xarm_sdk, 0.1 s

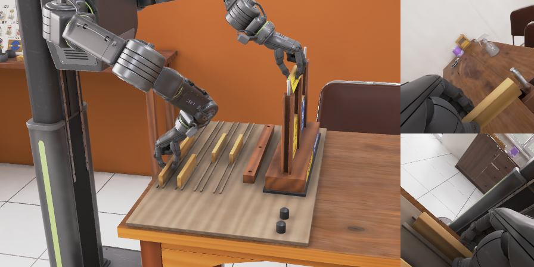R 310 -145 808, 0 0 -100, -100 -3 0, 13, tips 13 26 105, 20 49 106, 5 53 105, -9 34 56, -18 32 50. L 634 -64 1061, 22 2 -97, -98 0 -22, 6, tips 12 -29 105, 19 -48 105, 5 -48 106, -9 -36 47, -18 -35 43. Base. Camera 828 -1475 1479, -28 88 -38, 96 29 -3
right.set_servo_cartesian([309.8, -145.4, 807.9, -179.8, -0.2, -88.0])
right.set_gripper_position(132)
right.move_thumb(12.8, 26.3, 104.8)
right.move_index(20.5, 49.5, 106.0)
right.move_middle(4.9, 53.3, 105.2)
right.move_ring(-8.6, 34.1, 55.7)
right.move_little(-17.8, 32.5, 50.5)
left.set_servo_cartesian([634.5, -64.0, 1060.7, -167.2, 1.3, -89.8])
left.set_gripper_position(63)
left.move_thumb(12.1, -29.5, 104.6)
left.move_index(19.0, -48.1, 105.1)
left.move_middle(4.9, -48.0, 105.7)
left.move_ring(-8.6, -35.8, 47.2)
left.move_little(-18.2, -34.9, 42.5)
base.move(0.0, 0.0, 0.0)

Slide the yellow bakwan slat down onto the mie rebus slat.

right.set_servo_cartesian([309.1, -145.7, 806.7, -179.7, -0.2, -88.1])
right.set_gripper_position(0)
right.move_thumb(12.7, 29.8, 104.3)
right.move_index(19.9, 44.8, 105.4)
right.move_middle(4.9, 48.4, 105.2)
right.move_ring(-8.7, 34.2, 55.7)
right.move_little(-17.5, 32.4, 50.5)
left.set_servo_cartesian([627.5, -64.7, 1058.0, -167.2, 1.3, -89.8])
left.set_gripper_position(0)
left.move_thumb(13.6, -46.5, 98.5)
left.move_index(17.7, -39.3, 101.5)
left.move_middle(4.5, -39.0, 101.5)
left.move_ring(-8.9, -35.2, 47.1)
left.move_little(-17.8, -34.9, 42.4)
